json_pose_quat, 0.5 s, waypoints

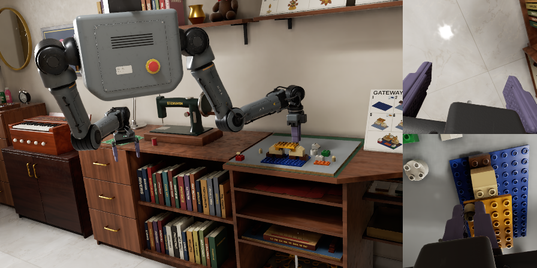R 101 -721 865, 0 0 -100, -59 81 0, 14. L 463 -12 829, 0 0 -100, 0 -100 0, 94. Base. Camera -1371 257 1367, 91 -33 -25, -36 -93 -9
{"right": {"position": [0.101, -0.721, 0.865], "rotation": [0.000, 0.308, -0.951, 0.000], "gripper": 0.014}, "left": {"position": [0.463, -0.012, 0.829], "rotation": [0.000, 1.000, 0.000, 0.000], "gripper": 0.094}, "base": [0.000, 0.000, 0.000]}

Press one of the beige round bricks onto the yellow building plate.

{"right": {"position": [0.101, -0.721, 0.864], "rotation": [0.001, 0.308, -0.951, 0.001], "gripper": 0.030}, "left": {"position": [0.463, -0.011, 0.829]}}
